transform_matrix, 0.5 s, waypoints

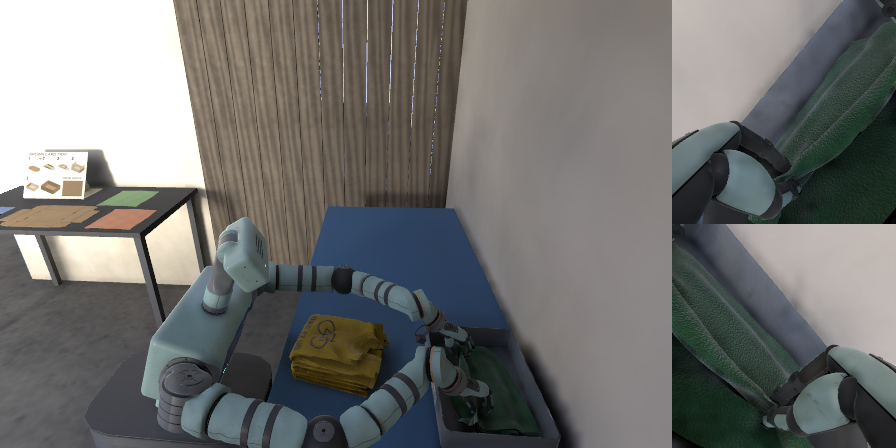R 790 -93 39, 17 0 -98, 98 6 17, 0, tips 14 32 106, 18 44 106, 3 44 106. L 784 88 39, 19 0 -98, -98 8 -19, 3, tips 14 -38 102, 16 -53 104, 4 -54 104. Base. Camera 523 -778 848, -9 90 -42, 100 9 -2
right matrix: -0.058 0.983 0.174 0.790 0.998 0.059 -0.001 -0.093 -0.011 0.174 -0.985 0.039; gripper: 0.000; thumb: 0.014 0.032 0.106; index: 0.018 0.044 0.106; middle: 0.003 0.044 0.106
left matrix: -0.075 -0.978 0.193 0.784 -0.997 0.076 0.000 0.088 -0.014 -0.193 -0.981 0.039; gripper: 0.003; thumb: 0.014 -0.038 0.102; index: 0.016 -0.053 0.104; middle: 0.004 -0.054 0.104
base: 0.000 0.000 0.000

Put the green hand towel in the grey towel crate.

right matrix: -0.058 0.977 0.203 0.790 0.998 0.059 -0.001 -0.093 -0.013 0.203 -0.979 0.055; thumb: 0.018 0.072 0.081; index: 0.014 0.016 0.090; middle: 0.004 0.030 0.098
left matrix: -0.076 -0.974 0.211 0.785 -0.997 0.077 -0.003 0.088 -0.014 -0.211 -0.977 0.055; gripper: 0.000; thumb: 0.018 -0.063 0.086; index: 0.017 -0.034 0.097; middle: 0.004 -0.044 0.100
